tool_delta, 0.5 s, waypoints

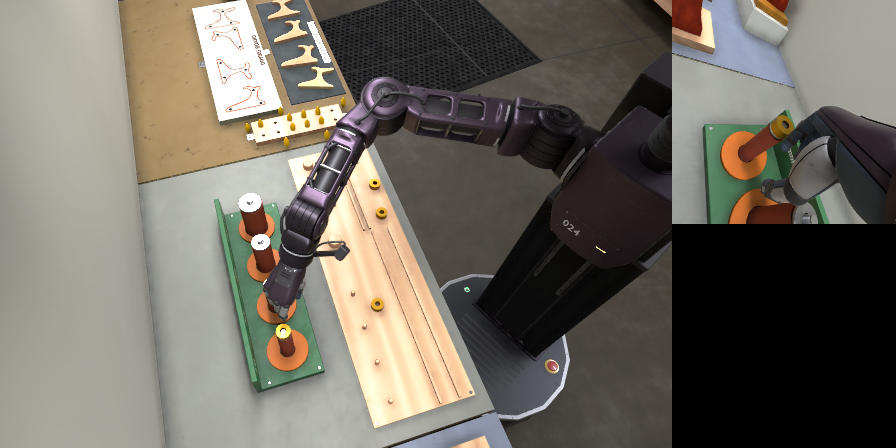R -83 886 355, -1 100 -1, -47 -1 -88, 23, tips 13 15 104, 12 64 105, 6 37 62, -9 34 55, -18 33 50. Base. Camera 1028, 1 85 52, 100 -1 0

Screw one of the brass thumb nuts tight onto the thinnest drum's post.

R535537500500500500501t499500501i500501500m500500500l500500499 B500500500
